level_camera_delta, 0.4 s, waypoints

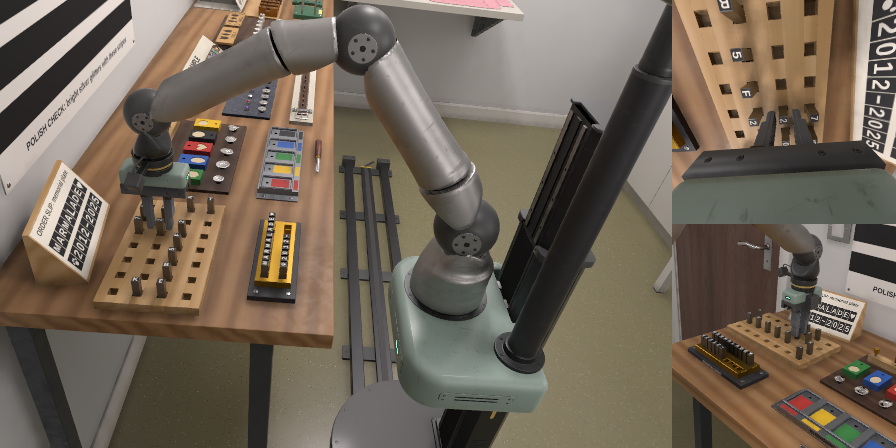R -258 643 807, 0 100 0, -100 0 -2, 23. Base. Camera 687, 7 60 79, 99 -11 0

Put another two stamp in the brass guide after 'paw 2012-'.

R500499500500500500477 B500500500
